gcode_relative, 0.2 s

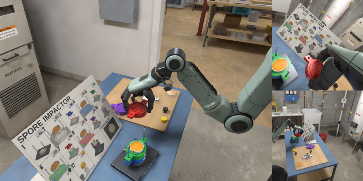R 380 378 981, 1 0 -100, 63 78 0, 72, tips 20 10 149, 31 101 150, 9 101 150, -14 51 67. Base. Camera -191 699 1520, 72 -39 -57, -46 -89 3

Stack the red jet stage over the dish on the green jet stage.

G91 G1 X-41.1 Y19.9 Z9.1 A0.2 B-0.2 C-1.3 S56.6
